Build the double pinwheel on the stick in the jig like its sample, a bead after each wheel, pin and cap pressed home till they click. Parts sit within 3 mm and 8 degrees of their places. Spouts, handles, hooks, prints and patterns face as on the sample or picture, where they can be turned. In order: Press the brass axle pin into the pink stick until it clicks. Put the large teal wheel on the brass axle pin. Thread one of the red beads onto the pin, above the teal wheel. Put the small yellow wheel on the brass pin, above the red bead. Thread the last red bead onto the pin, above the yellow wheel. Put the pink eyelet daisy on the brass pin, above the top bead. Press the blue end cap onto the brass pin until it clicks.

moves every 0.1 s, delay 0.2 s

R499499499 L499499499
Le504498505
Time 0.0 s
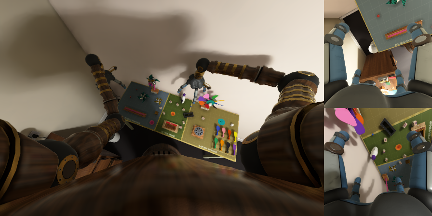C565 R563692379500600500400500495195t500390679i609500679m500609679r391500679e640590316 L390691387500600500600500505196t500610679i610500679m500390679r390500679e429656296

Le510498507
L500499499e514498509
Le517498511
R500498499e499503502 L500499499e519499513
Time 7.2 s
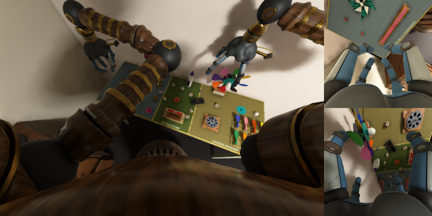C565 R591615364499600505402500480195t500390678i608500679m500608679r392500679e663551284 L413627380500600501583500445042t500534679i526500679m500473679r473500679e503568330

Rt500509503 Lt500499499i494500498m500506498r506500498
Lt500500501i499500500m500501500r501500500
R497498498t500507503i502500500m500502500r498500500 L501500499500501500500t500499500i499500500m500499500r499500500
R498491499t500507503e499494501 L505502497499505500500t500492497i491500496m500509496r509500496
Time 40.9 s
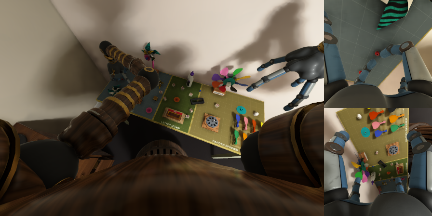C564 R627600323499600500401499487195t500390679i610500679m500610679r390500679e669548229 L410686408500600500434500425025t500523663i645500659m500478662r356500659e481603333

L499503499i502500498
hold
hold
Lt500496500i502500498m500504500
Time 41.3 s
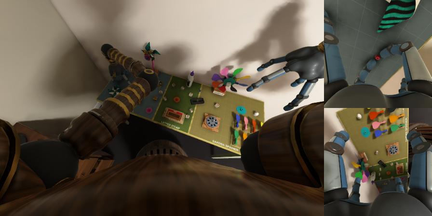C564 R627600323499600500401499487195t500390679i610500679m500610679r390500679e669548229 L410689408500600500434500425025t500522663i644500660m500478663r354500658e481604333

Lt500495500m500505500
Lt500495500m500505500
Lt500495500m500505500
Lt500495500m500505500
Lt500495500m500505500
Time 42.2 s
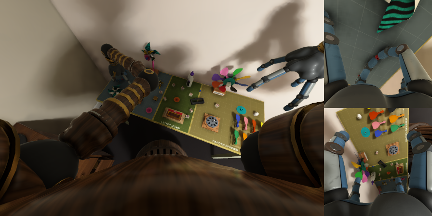C564 R627600323499600500401499487195t500390679i610500679m500610679r390500679e669548229 L410689408500600500434500425010t500515664i642500661m500485664r355500658e481604333

Lt500499499m500502499r507500505
Li500500499
Lr504500503
L499498499t500497498m500504497
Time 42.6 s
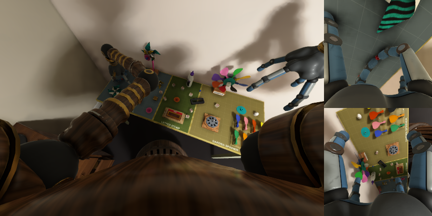C564 R627600323499600500401499487195t500390679i610500679m500610679r390500679e669548229 L410689408500600500434500425011t500515662i636500666m500485662r365500666e481604333

L499494499t500495497i501500499m500507495r505500504e501495502
L498487497t500494496i499500501m500509494r508500505e503491503
L497478494i498500501r508500505
L495469490i499500501r508500504
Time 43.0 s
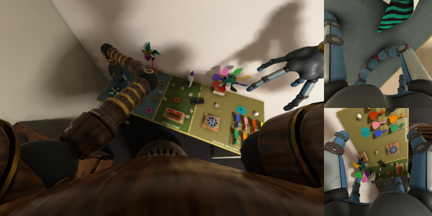C564 R627600323499600500401499487195t500390679i610500679m500610679r390500679e669548229 L410688407500600500434500425010t500514662i633500668m500485662r368500668e481603333

L493460485i498500501m501508495r508500504
L492455480i496500503r507500503e509482503
L492458473499501499500r506500503e512483500
L494467464499502500500e514491496
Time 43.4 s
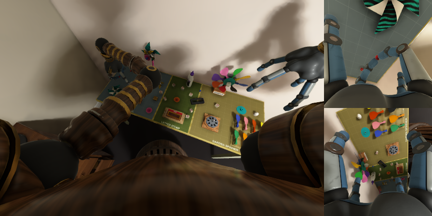C564 R627600323499600500401499487195t500390679i610500679m500610679r390500679e669548229 L407672402500600501434500425009t500514662i630500670m500486662r380500675e487596333

L495479455499503500500i501500500e518500490
L497489450499504500500e518506487
L496495451499504500500e515509487
L496500459499504500500e510510489
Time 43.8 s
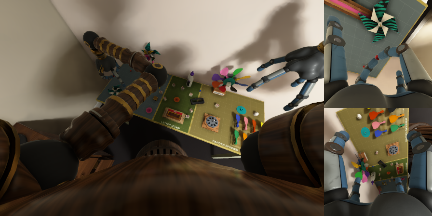C564 R627600323499600500401499487195t500390679i610500679m500610679r390500679e669548229 L405660388500600501432501427009t500514662i628500672m500486662r384500677e493594331

L498507475
L499511489
L499508496
L499502499499501499500
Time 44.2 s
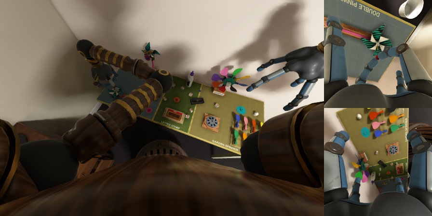C564 R627600323499600500401499487195t500390679i610500679m500610679r390500679e669548229 L404660372500600502428501431009t500514662i628500672m500486662r384500677e498598326

hold
L499500499500500500500
hold
hold
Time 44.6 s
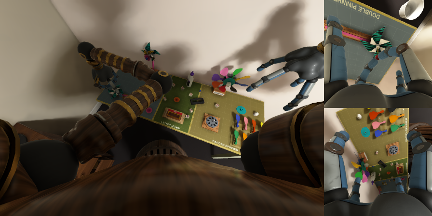C564 R627600323499600500401499487195t500390679i610500679m500610679r390500679e669548229 L404662371500600500427500431009t500514662i628500672m500486662r384500677e497599326

L500502499
L500506500
L499506500
L499504499
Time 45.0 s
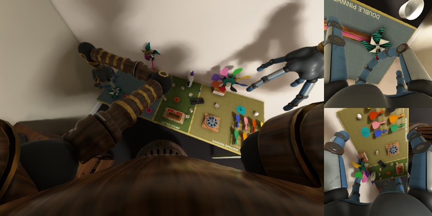C564 R627600323499600500401499487195t500390679i610500679m500610679r390500679e669548229 L405662371500600500428500431009t500514662i628500672m500486662r384500677e497600326

L499502498
L499502499
hold
hold
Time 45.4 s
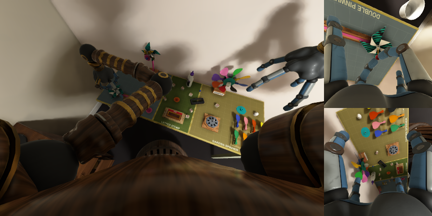C564 R627600323499600500401499487195t500390679i610500679m500610679r390500679e669548229 L405665371500600500428500431009t500514662i628500672m500486662r384500677e497601325

hold
L499505499
L499510499
L499515499e501505497
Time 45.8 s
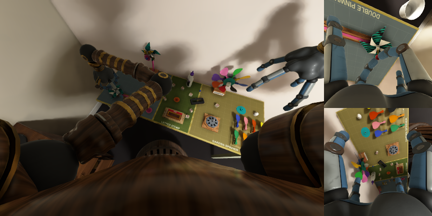C564 R627600323499600500401499487195t500390679i610500679m500610679r390500679e669548229 L405665371500600500428500431009t500514662i628500672m500486662r384500677e497601325

L500519499e501506497
L500520499
L499517499
L499512499
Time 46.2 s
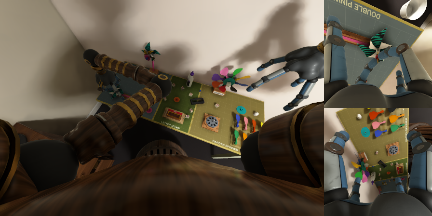C564 R627599323499600500401499487195t500390679i610500679m500610679r390500679e669548229 L405673371500600500428500431009t500514662i628500672m500486662r384500677e497605324

L499507499t500496497m501506496
L499503499t500499499i501500500m500502499
Lt500501500m500499500
Lt500501500m500499500
